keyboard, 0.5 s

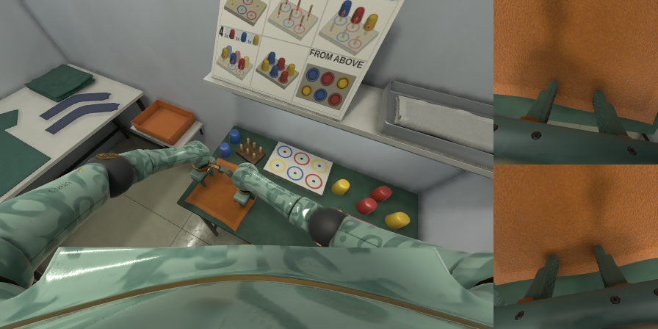R -2 729 278, 1 100 0, 47 0 88, 51. L -178 726 374, -1 100 1, -50 1 -87, 50. Base. Head 0 58. Camera 747, 0 85 53, 100 0 0

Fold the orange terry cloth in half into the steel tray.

R> f5 w1 x1 L> f5
